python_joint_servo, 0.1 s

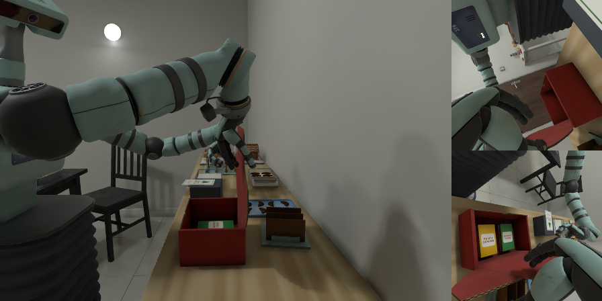R joints 83 47 -47 70 132 -102 -54, 608 -139 232, 42 0 -91, -43 88 -20, 66, tips 12 0 105, 18 79 106, 4 79 105. L joints 53 38 -12 66 150 -114 -102, 579 173 170, 48 -73 -49, 80 59 -9, 33, tips 13 -16 104, 18 -62 105, 4 -62 105. Torso joints 237. Base. Camera 567 -705 347, 2 99 -15, 100 -2 -1
right.servo_j([1.451, 0.812, -0.814, 1.220, 2.304, -1.773, -0.941])
right.gripper.move(0.066)
right.move_thumb(0.012, 0.000, 0.105)
right.move_index(0.018, 0.079, 0.106)
right.move_middle(0.004, 0.079, 0.105)
left.servo_j([0.932, 0.668, -0.203, 1.149, 2.620, -1.983, -1.786])
left.gripper.move(0.033)
left.move_thumb(0.013, -0.016, 0.104)
left.move_index(0.018, -0.062, 0.105)
left.move_middle(0.004, -0.062, 0.105)
torso.move(0.237)
base.move(0.000, 0.000, 0.000)

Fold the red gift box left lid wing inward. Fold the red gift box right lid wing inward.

right.servo_j([1.435, 0.810, -0.811, 1.221, 2.287, -1.762, -0.958])
left.servo_j([1.026, 0.616, -0.201, 0.919, 2.683, -2.135, -1.949])
left.gripper.move(0.034)
left.move_thumb(0.013, -0.016, 0.105)
